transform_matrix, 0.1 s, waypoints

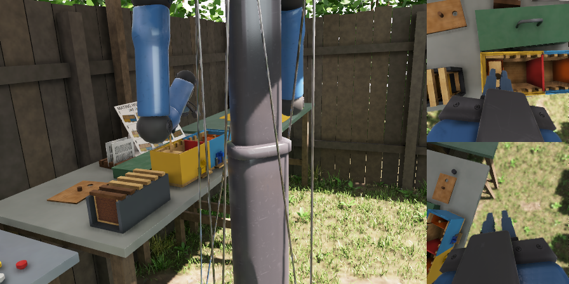R 448 -433 342, 51 -16 -85, -31 -95 0, 19. L 372 144 221, 44 24 -87, 47 -88 -1, 12. Base. Camera -950 395 505, 92 -30 -25, -32 -95 -6
right matrix: 0.804 -0.312 0.506 0.448 -0.265 -0.950 -0.165 -0.433 0.532 -0.001 -0.847 0.342; gripper: 0.019
left matrix: 0.767 0.471 0.436 0.372 0.404 -0.882 0.242 0.144 0.499 -0.010 -0.867 0.221; gripper: 0.012
base: 0.000 0.000 0.000

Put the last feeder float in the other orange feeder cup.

right matrix: 0.803 -0.311 0.507 0.448 -0.264 -0.950 -0.166 -0.433 0.534 0.000 -0.846 0.342
left matrix: 0.766 0.474 0.434 0.373 0.409 -0.880 0.240 0.144 0.496 -0.007 -0.868 0.203; gripper: 0.000
